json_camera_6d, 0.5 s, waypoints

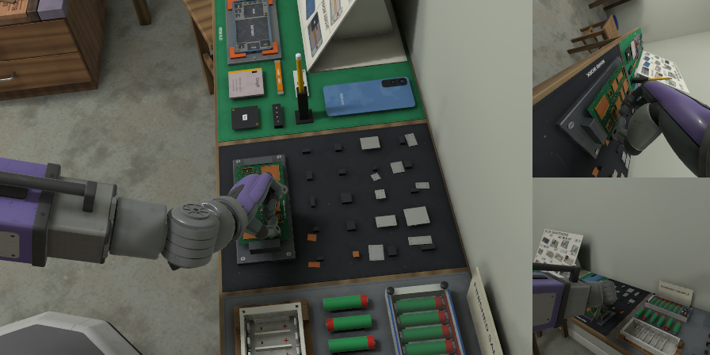R 21 63 1037, 69 36 63, -7 -82 56, 0, tips 18 38 103, 20 57 104, 6 33 77, -8 29 69, -17 31 62. Base. Camera 908, -10 -58 -81
{"arm": {"position": [0.021, 0.063, 1.037], "rotation": [-0.720, 0.433, 0.542, -0.074, -0.825, 0.561], "gripper": 0.000, "thumb": [0.018, 0.038, 0.103], "index": [0.020, 0.057, 0.104], "middle": [0.006, 0.033, 0.077], "ring": [-0.008, 0.029, 0.069], "little": [-0.017, 0.031, 0.062]}, "base": [0.000, 0.000, 0.000]}

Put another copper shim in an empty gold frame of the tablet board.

{"arm": {"position": [0.021, 0.067, 1.043], "rotation": [-0.722, 0.432, 0.540, -0.072, -0.823, 0.563], "gripper": 0.000, "thumb": [0.018, 0.041, 0.102], "index": [0.020, 0.054, 0.102], "middle": [0.006, 0.033, 0.078], "ring": [-0.008, 0.029, 0.067], "little": [-0.017, 0.032, 0.064]}, "base": [0.000, 0.000, 0.000]}
